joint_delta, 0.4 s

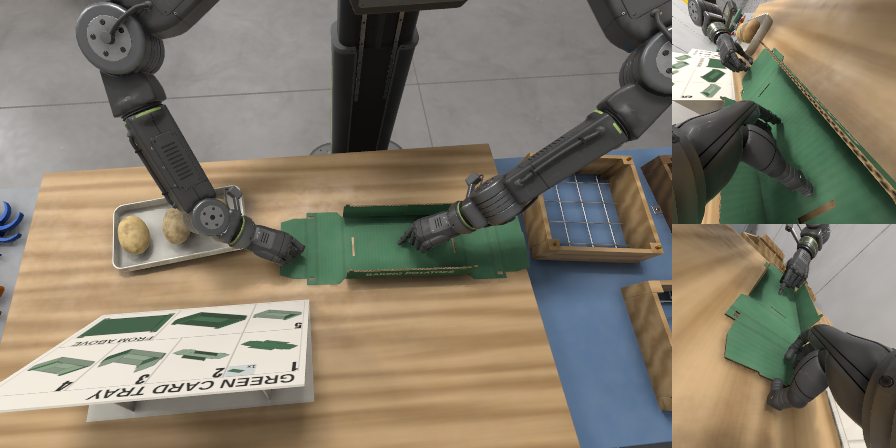R joints 50 63 -92 82 146 -35 -102, 442 -281 7, 7 18 -98, 33 92 20, 18, tips 14 17 92, 14 59 91, 5 36 62, -8 34 56, -18 33 50. L joints 75 25 -120 87 97 -22 -43, 454 23 12, 11 5 -99, 5 100 6, 62, tips 13 11 103, 13 -91 103, 5 -36 63, -8 -34 56, -18 -33 50. Torso joints 798. Base. Camera 685 -216 745, -37 6 -93, 12 99 2

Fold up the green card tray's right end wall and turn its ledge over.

R413519625513553451442485t502507498i499500500m500501500r500500500l501500500 L499485488484490495514498t500500500i503501500m500500500r500500500l500500500 B500500500
